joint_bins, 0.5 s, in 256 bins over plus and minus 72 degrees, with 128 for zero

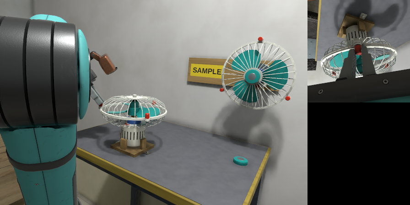R joints -56 -33 124 -36 101 105, 289 111 1025, 38 -48 -79, 79 61 0, 12. Camera -216 -491 1185, 80 56 -20, 58 -81 6

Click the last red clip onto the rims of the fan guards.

129 128 130 128 126 128 0
